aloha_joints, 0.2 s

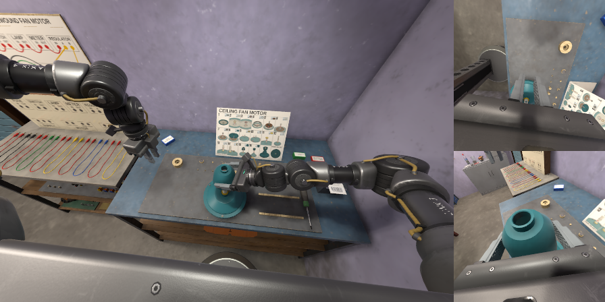R joints 66 30 -102 116 -7 -21 -113, 445 55 244, 23 86 -45, 96 -26 0, 91. L joints 115 46 -119 122 -72 9 63, 449 317 323, 0 0 -100, 98 -18 0, 19. Torso joints 885. Base. Head 6 50. Camera 127 6 777, 64 6 -77, 10 -100 0
[2.003, 0.806, -2.084, 2.128, -1.249, 0.150, 1.092, 0.17, 1.146, 0.520, -1.785, 2.017, -0.115, -0.364, -1.979, 0.83, 0.885, 0.000, 0.000, 0.000, 0.099, 0.872]

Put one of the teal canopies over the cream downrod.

[2.003, 0.804, -2.084, 2.129, -1.249, 0.150, 1.094, 0.17, 1.123, 0.519, -1.789, 1.999, -0.099, -0.356, -2.006, 0.79, 0.886, 0.000, 0.000, 0.000, 0.098, 0.872]
